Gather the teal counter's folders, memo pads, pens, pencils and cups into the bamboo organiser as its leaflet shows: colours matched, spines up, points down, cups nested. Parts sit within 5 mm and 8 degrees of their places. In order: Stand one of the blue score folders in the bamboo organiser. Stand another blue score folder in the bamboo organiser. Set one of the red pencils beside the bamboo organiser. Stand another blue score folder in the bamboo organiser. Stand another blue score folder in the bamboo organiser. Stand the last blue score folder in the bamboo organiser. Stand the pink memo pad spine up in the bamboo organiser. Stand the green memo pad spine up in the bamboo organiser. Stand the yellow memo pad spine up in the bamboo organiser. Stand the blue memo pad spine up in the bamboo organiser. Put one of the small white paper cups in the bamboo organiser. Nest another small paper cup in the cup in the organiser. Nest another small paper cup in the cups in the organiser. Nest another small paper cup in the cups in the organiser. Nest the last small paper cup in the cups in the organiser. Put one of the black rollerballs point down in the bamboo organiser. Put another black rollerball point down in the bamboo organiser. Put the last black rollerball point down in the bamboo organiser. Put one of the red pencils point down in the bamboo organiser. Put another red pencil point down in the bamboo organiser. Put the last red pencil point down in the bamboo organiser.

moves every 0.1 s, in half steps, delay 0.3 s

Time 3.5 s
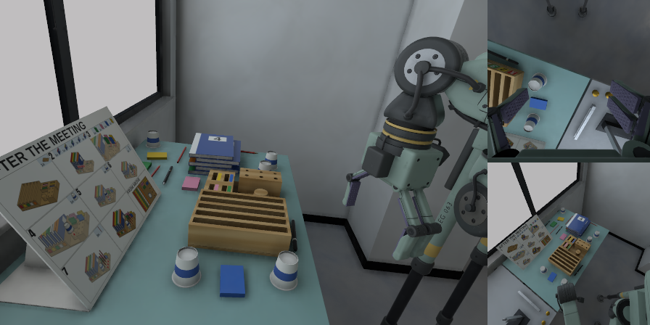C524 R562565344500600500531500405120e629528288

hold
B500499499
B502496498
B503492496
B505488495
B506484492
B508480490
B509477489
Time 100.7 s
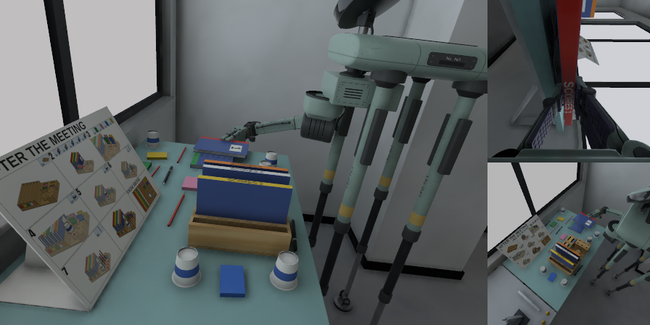C524 R494617561451500413500400500015e600584578

R498432470504472534500
R495428452506464539500
R495430437506460542500
R495434419506458542500
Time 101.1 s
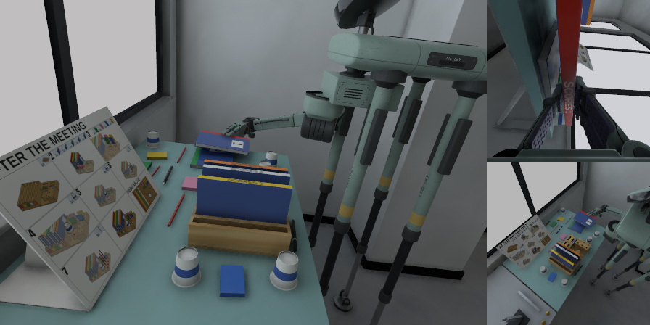C524 R494608559458498409510401498015e599582578

R495440409505458541500
R496442402506458539500
R497446401507460540500
R498446396506460542500
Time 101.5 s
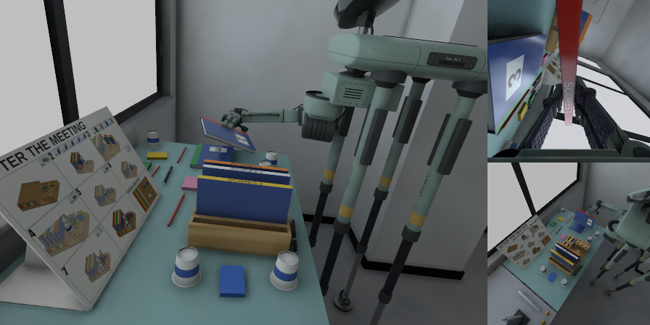C524 R493594544488495401540408500015e588582581

R497448398506460542500
R496448402507462540500
R498448404507462540500
R498446404505460544500
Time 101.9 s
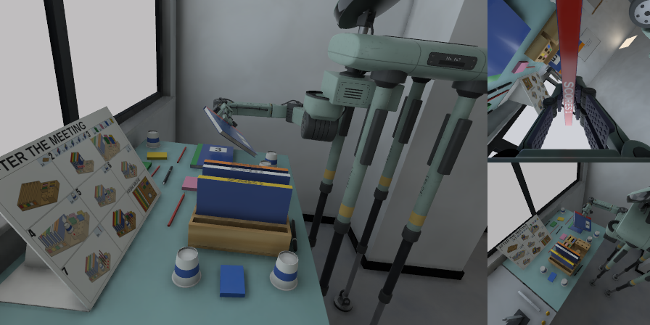C524 R492583523520502402565424511015e573580582

R497446408505462544500
R497444408502464544500
R497442405500464545500
R496442407495466544500
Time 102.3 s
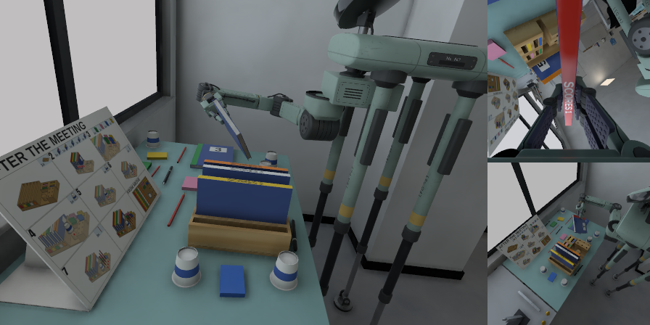C524 R492572503544518412579446529015e554574580

R495442409492466545500
R495440404490466548500
R494442401489468547500
R493444403484470547500
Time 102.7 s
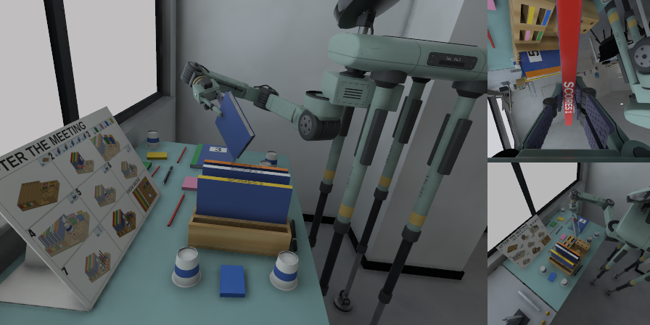C524 R491560483556536426583474550015e534565573

R494446401483470549500
R495452400484474547500
R498456396482474546500
R501462391482472546500
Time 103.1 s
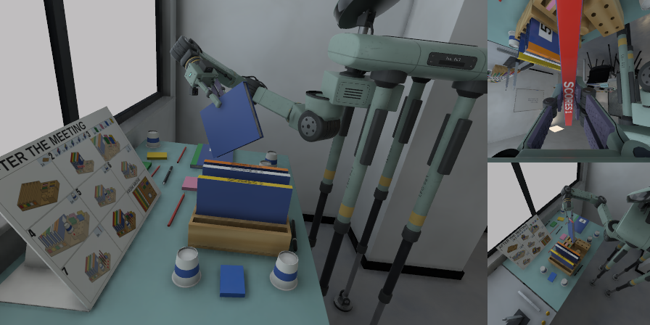C524 R490548462558551436571508570015e516556559

R503474388486474544500
R507488388490476538500e455474414
R513502392492476535500e461480416
R519518389495476530500
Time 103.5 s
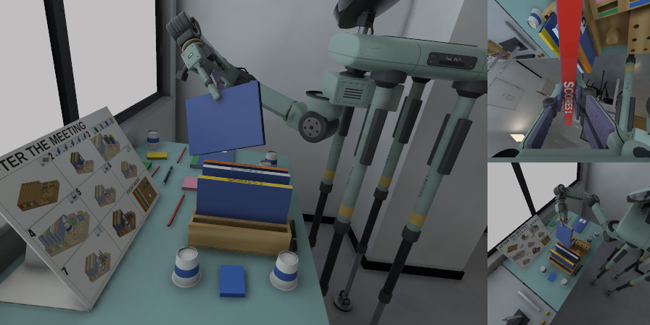C524 R490539440551563441547537580015e504547543

R523534394503480525500
R529548400511482519500
R535558408521484516500
R541568422533488512500
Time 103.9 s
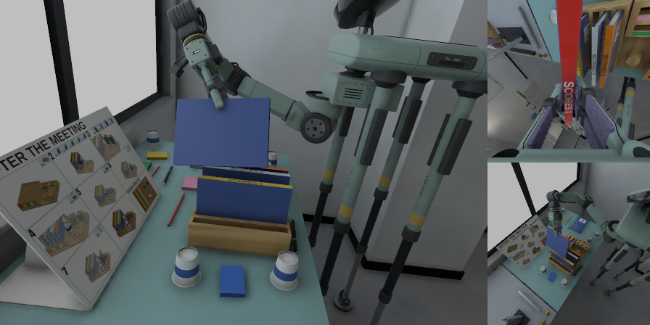C524 R493541417545572448521548585015e495541524

R547574435542492508500
R546572451548494502500
R542562465548498500500
R529542481536500499500
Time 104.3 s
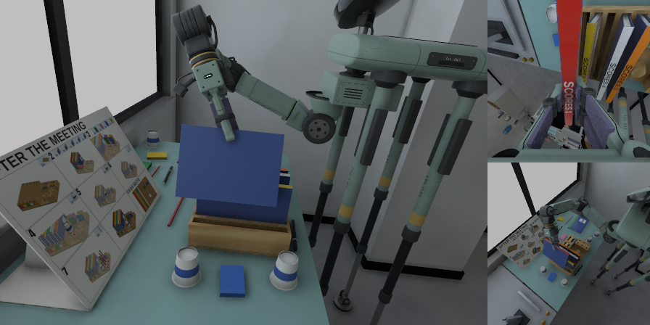C524 R501553398541585468506533594015e492535504

R518526490522500500500
R508512498510502499500
hold
hold
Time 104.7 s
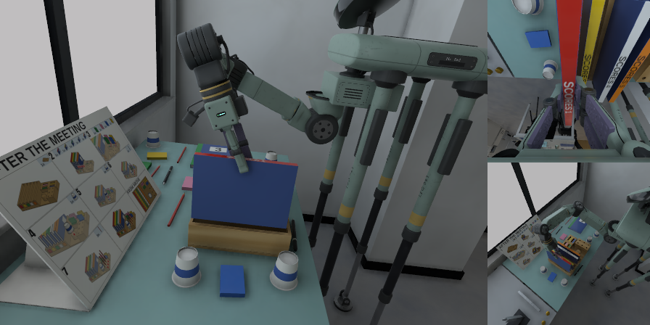C524 R509565391542591496504503600015e494530483

R500498500
hold
R500504500
R500508500
R501510498503498499500
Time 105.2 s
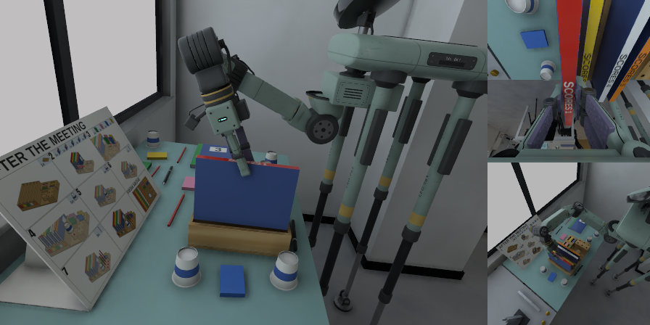C524 R510566391542591498505500600015e494530480

R501510498
R501510498
R500510500
R500510500
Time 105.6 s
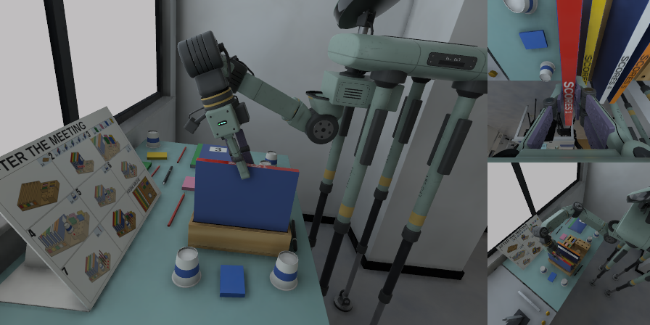C524 R510568391542591499504499600015e494531480

R500510500
R500510500
R500512500
R500512500
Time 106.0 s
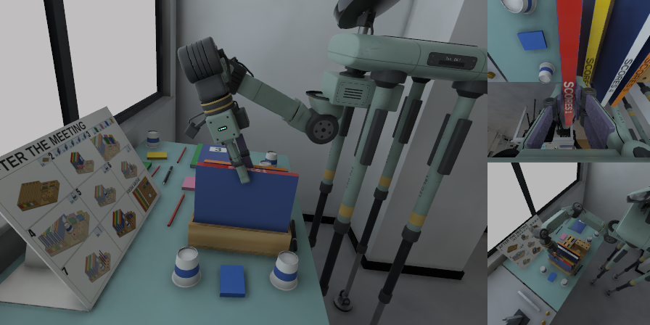C524 R510570391542591499504499600015e493532480

R499510502
R499510502
R500510500
R500512500
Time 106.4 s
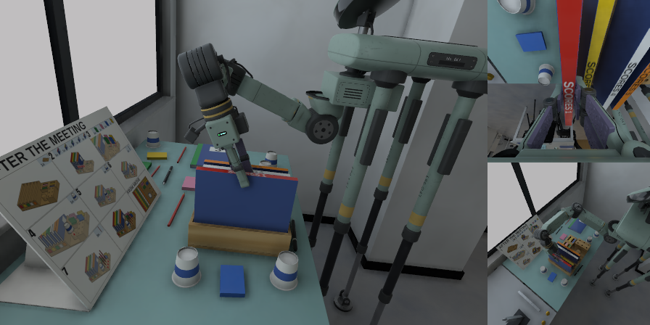C524 R510573391542591499504499600015e493533480

R500510500
R500510500
R500510500
R500510500
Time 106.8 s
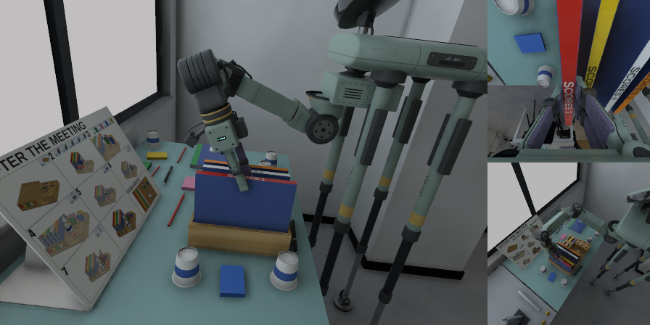C524 R510575391542591499504499600015e492534480

R500510500
R500510500
R500510500
R500510500
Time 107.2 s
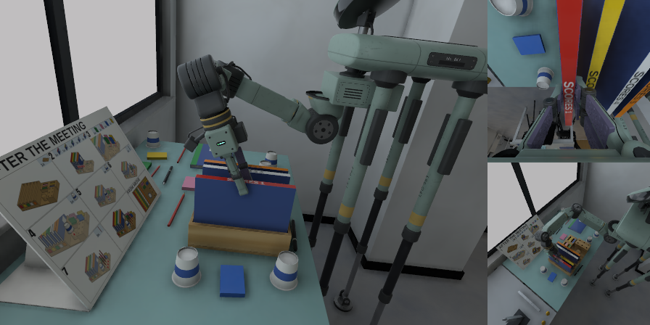C524 R510578391542591499504499600015e492535481

R500512500
R500512500
R500510500500500500510
R500504500500500500504
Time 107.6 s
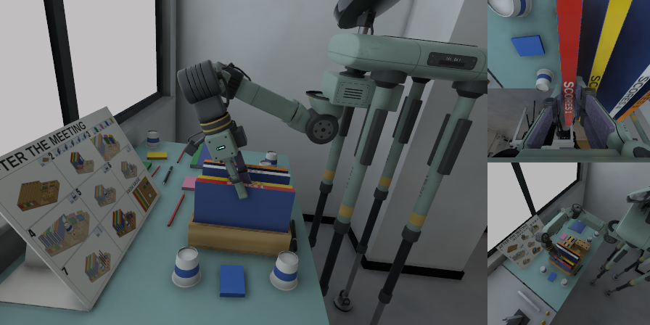C524 R510580391542591499504499600015e492536481

hold
R500500500
hold
hold
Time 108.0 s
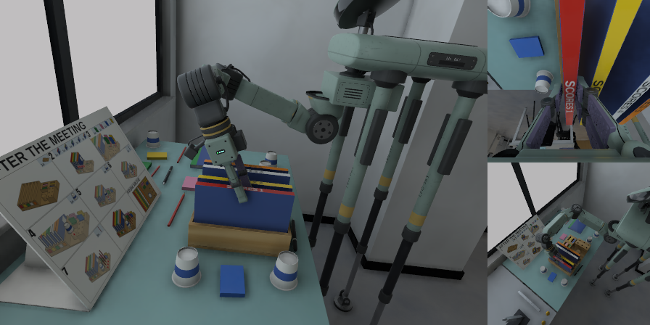C524 R510582391542591499504499600020e491537481

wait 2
R493484500
R484468502497500501500
R476452511492500497500
R473446528489498495500
R470452557484498495500
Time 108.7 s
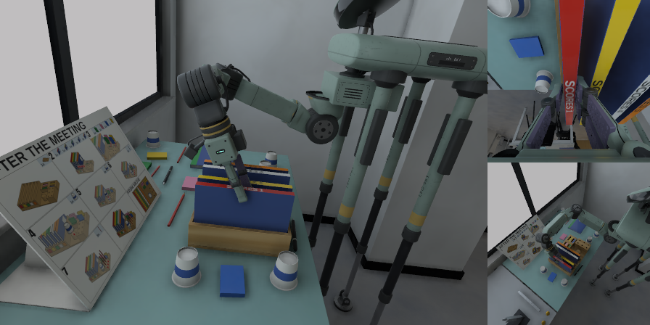C524 R510581391542591499504499600020e491537481

R470464583482498495500
R471480600484500499500e500518619
R476496604486500503540
R477508606490500508540
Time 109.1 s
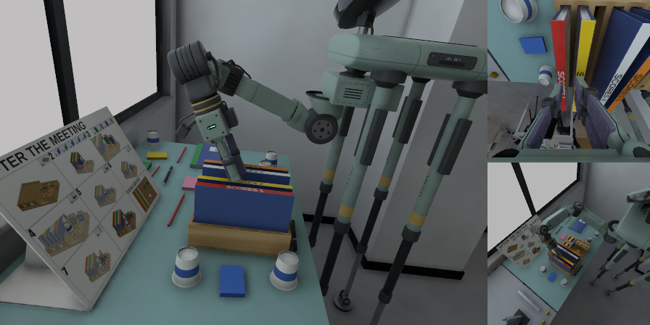C524 R504571397544589493503507600020e491535489

R478516605496500509540
R479524603501502513540
R479530603502504516540
R479536603505504518540
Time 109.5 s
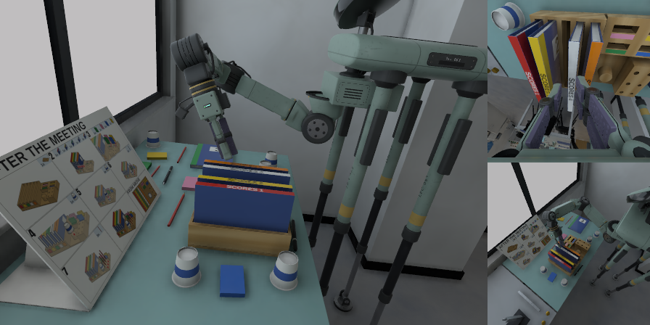C524 R499569419542589482503518598027e493538514

R482538602507504519540
R483540601508504517540e546518580
R482540602508504517540
R481540600508504517536
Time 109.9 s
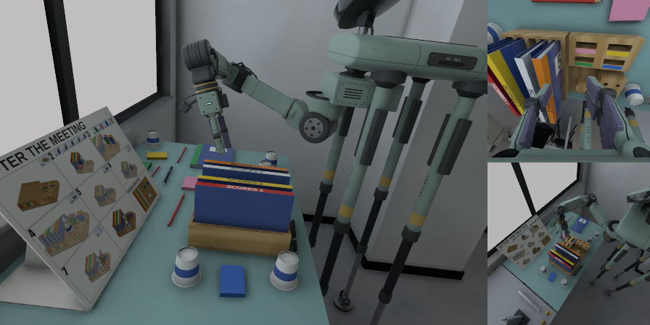C524 R494575440531593482504518598061e501540535

R483540601508504517500
R486540600506502516500
R486542603506502516500
R486540600507500514500
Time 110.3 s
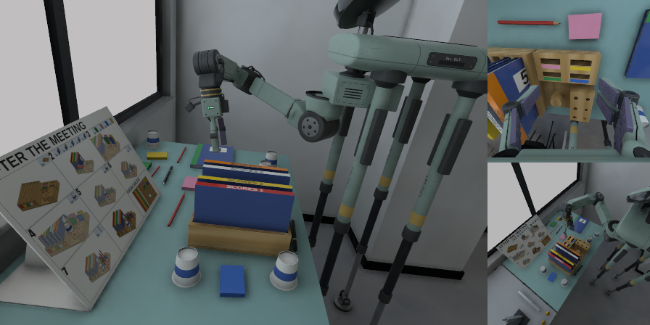C524 R490583461519597486505514599097e512544552

R488538600509500513500e567532550
R488538600508498510500
R489538602507498507500
R489538602508496505500
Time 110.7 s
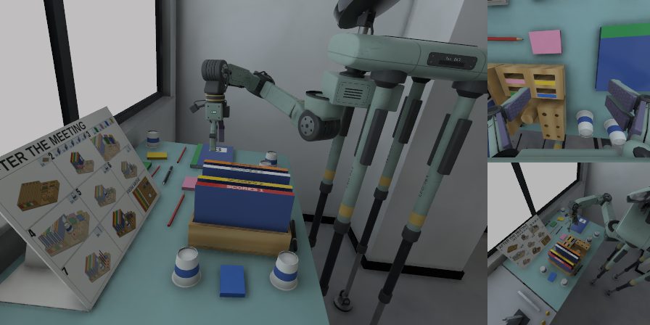C524 R487592483507599490505510599115e527550566

R493536600508496505500e574494529
R493532593509496504500e565480520
R495526582508496503500
R494520561504496500500
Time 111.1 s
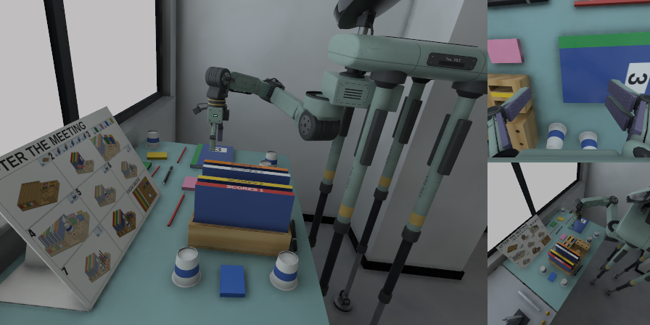C524 R485600504501600494502506600115e541557575

R496514540504498500500
R499506521
hold
hold
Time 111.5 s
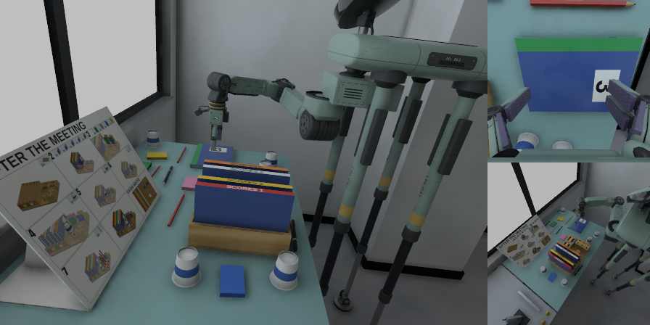C524 R484606522500600499499501600115e553556579

hold
R499512497
R500526500
R500538500
R500542500
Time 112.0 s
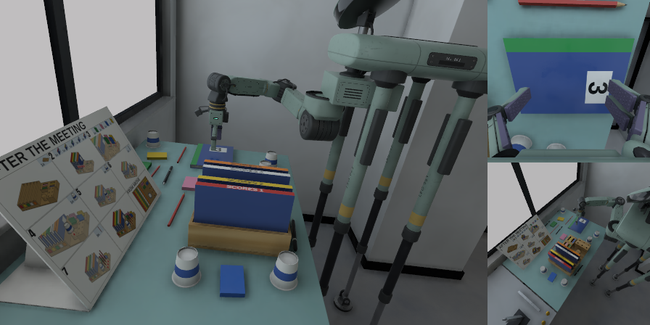C524 R483607524500600500499500600115e554556579

R501536498500498500500
R500524500
R500516500
R500514500
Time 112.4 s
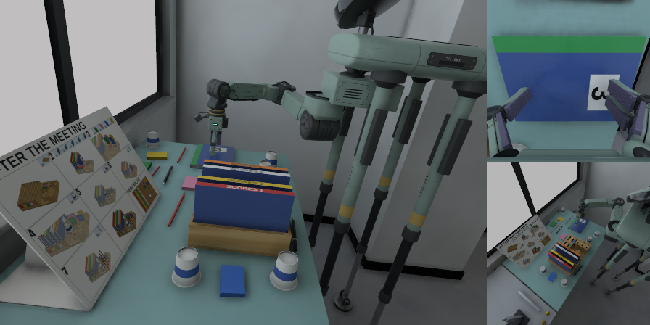C524 R483614524500600500499500600115e554560580

hold
hold
hold
hold
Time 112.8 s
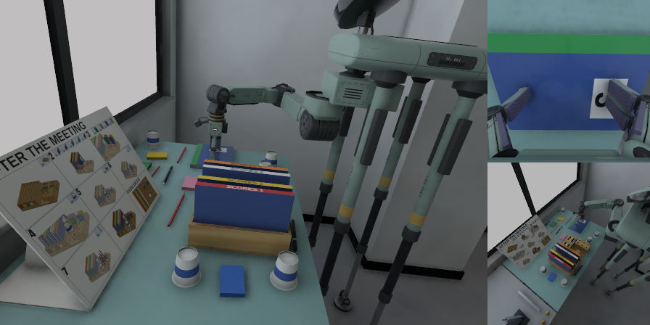C524 R483618524500600500498500600115e554562580

R500504500
R501504503500504500500
R502504504501508498500
R504504505501514498500
R505504508500518500500
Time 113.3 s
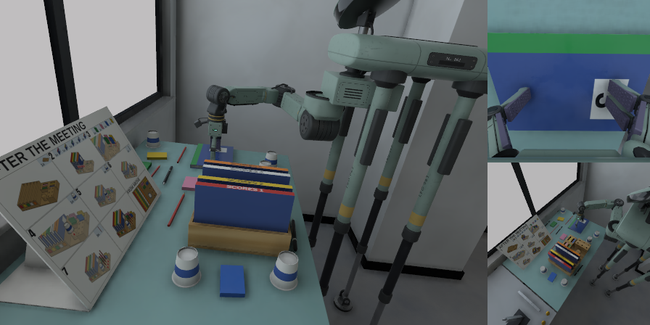C524 R483618524500600500498500600115e554562580

R505506510500522500500
R506504509500526500500
R506504509500528500500
R506506509500526500500
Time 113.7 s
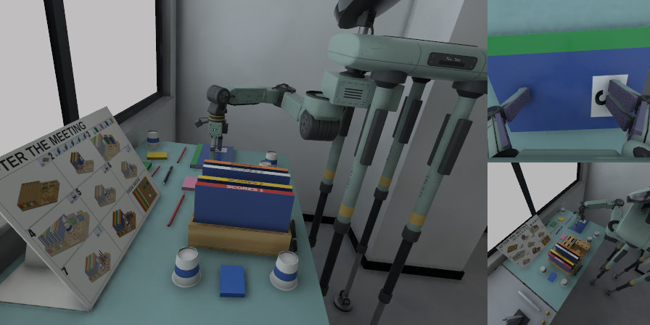C524 R484618525500600500506500600116e555562580

R508506510500526500500
R508504510500526500500
R508504510500528500500
R508506510500528500500
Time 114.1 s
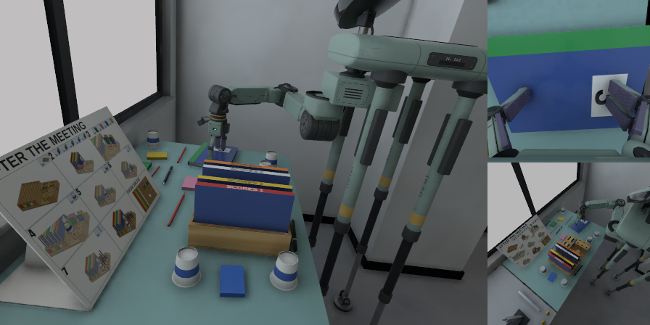C524 R485618527500600500525500597116e558561581

R508506510500528500500
R508506510500528500500
R508504510500528500500
R506504509500526500500
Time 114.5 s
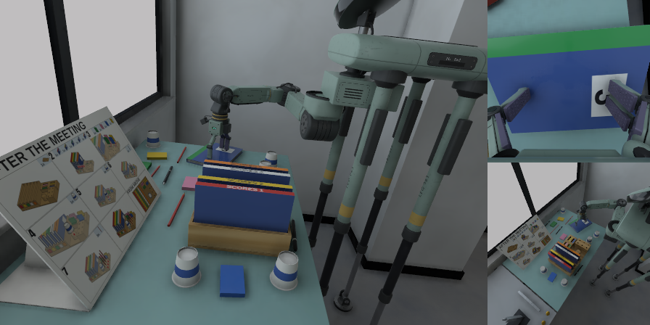C524 R487618529500600500542500591116e560560581

R506506509500528500500
R508506510500528500500
R508504510500528500500
R507504512500528500500
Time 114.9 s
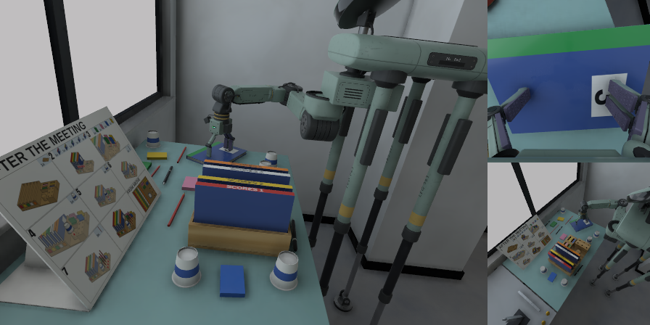C524 R488618531500600500559500581116e563560582

R505506510500528500500
R507506512500526500500
R508504510500528500500
R508504510500528500500
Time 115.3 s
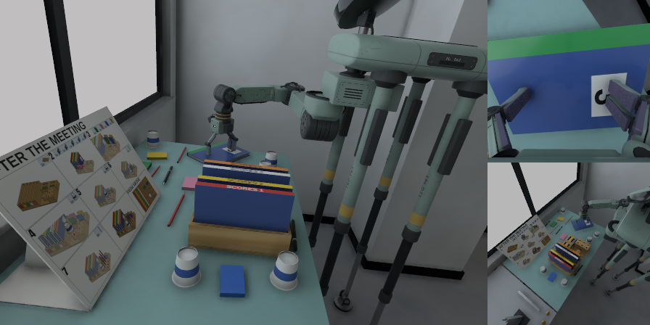C524 R490618533500600500573500568116e565559582

R506506509500528500500
R506506509500528500500
R507504512500528500500
R507504512500528500500
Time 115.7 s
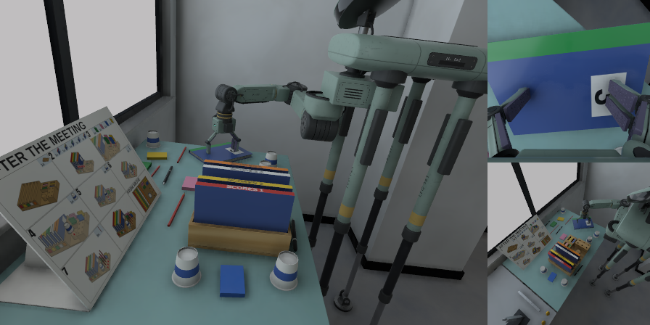C524 R491618535500600500585500553116e568558582

R508506510500528500500
R506506509500526500500
R508504510500526500500
R508504510500528500500
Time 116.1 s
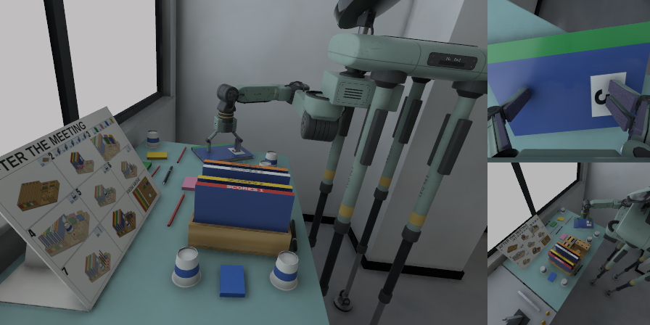C524 R492618537500600500593500536116e571558582

R508506510500528500500
R506504509500526500500
R506504509500528500500
R508506510500528500500
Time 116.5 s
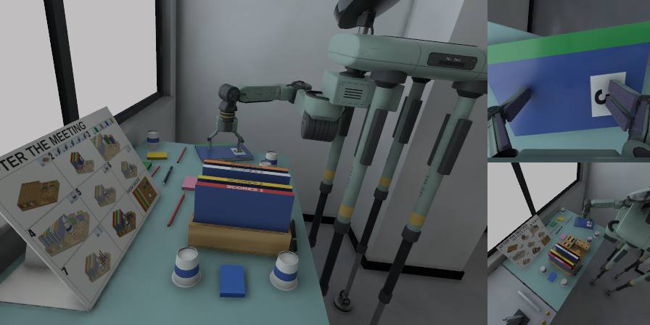C524 R494618539500600500598500517116e573557582

R508506510500526500500
R507504507500524500500
R506504506500520500500
R504506505500516500500
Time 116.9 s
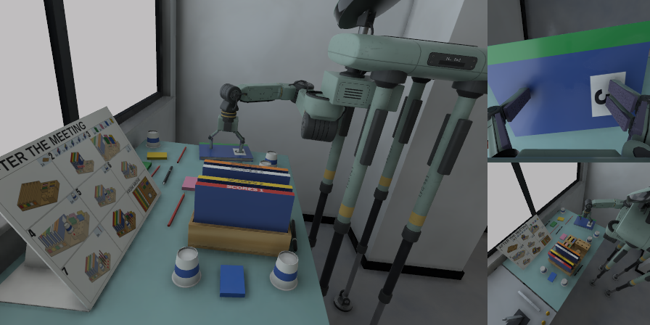C524 R495618541500600500600500499116e576556582

R502506504500510500500
R502506501500506500500
hold
hold
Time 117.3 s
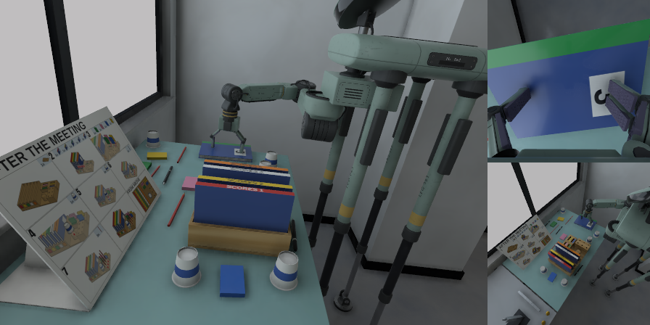C524 R496618542500600500599500485116e577555582

R500488500500502500504
R502472501498500499500
R503468502483496496500
R506476506467490493460
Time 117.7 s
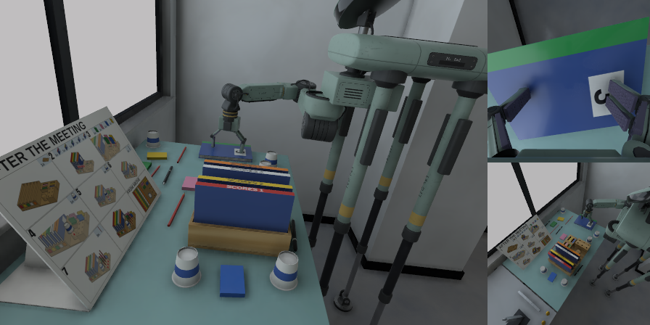C524 R496618543500600500598500483116e578555582

R510482511454492490460
R512484515450498489460
R514482519447508487460
R513482520447514487460
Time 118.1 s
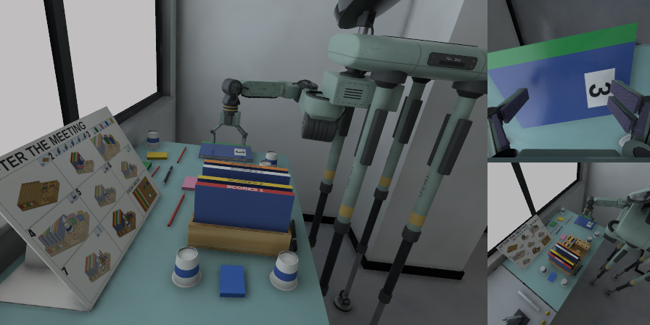C524 R497613543503599489599495486119e580556582

R513482520452522486460e513550499
R512482522453528484460e518544497
R508482522458534485460e517534496
R505484522461536482465
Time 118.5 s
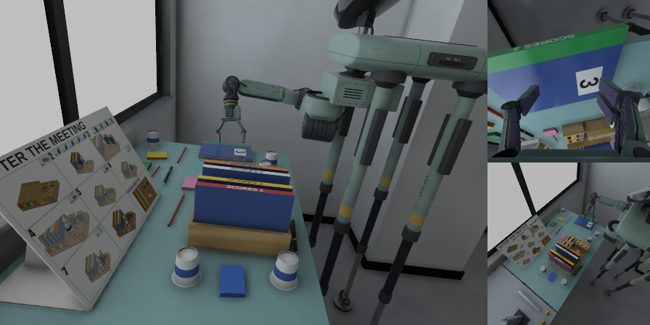C524 R500609547510588453597482487089e583566582

R502486523464538482500
R501488524464538479500
R501490529465538477500
R499494531466536476500
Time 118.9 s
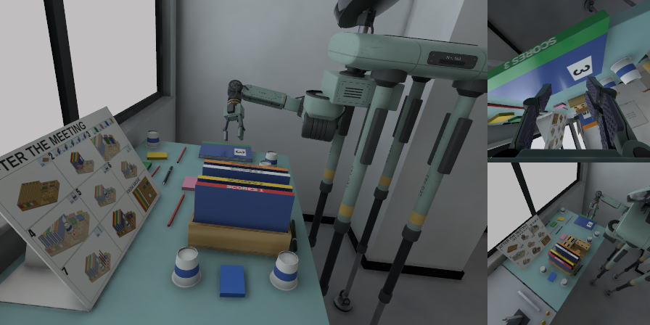C524 R502605551504567426590465473052e588574582

R497500534467534474500
R497506534466532471500
R496512536466530468500
R498518537465530466500
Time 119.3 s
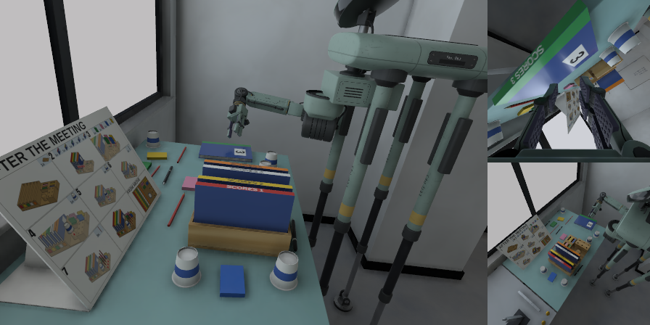C524 R502603557491546412573443462036e592579580

R498524537465528466500
R499532535465526466500
R499544531464524463500
R501548524466520464500
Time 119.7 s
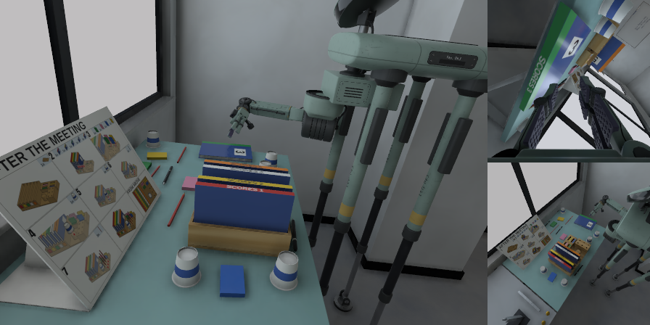C524 R501605565478527406548419466036e594583579

R502548516469516466500e499516497
R503544507472512470500e497506501
R502534501479508477500e496500502
R500522500486504484500e497496501
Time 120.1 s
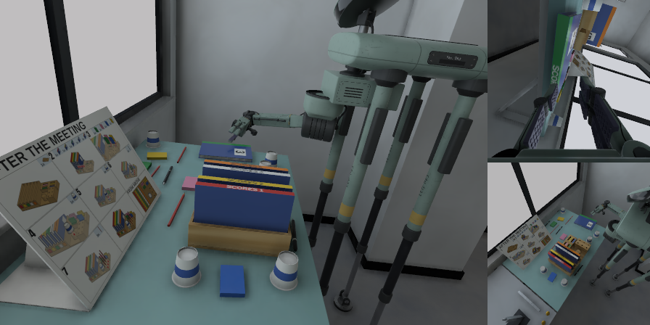C524 R501613572466509406519403484036e594589578

R500512500494502491500
hold
hold
hold
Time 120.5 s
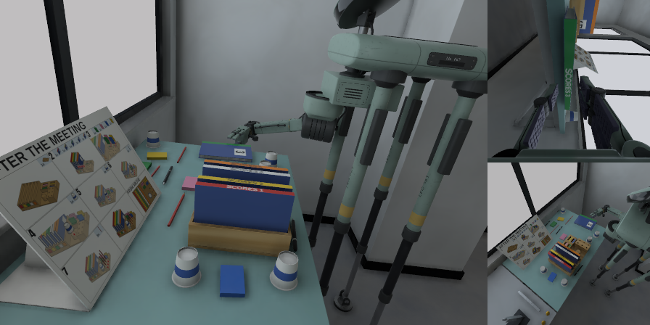C524 R501621572461500408501400499036e593589578

R495498485
R488496471
R484496459
R482498458
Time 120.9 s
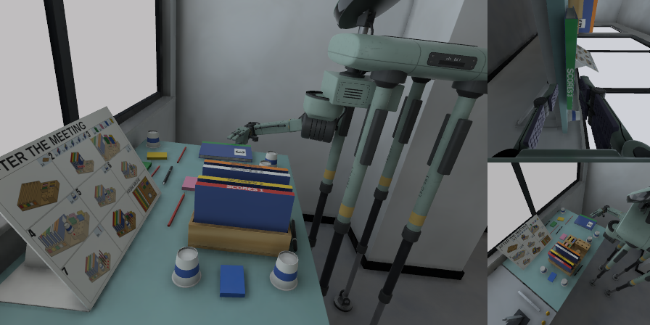C524 R501621572461500408500400500036e593589578

R485500464
R488500474e501490503
R494500487e501488503
R499500494e499494502
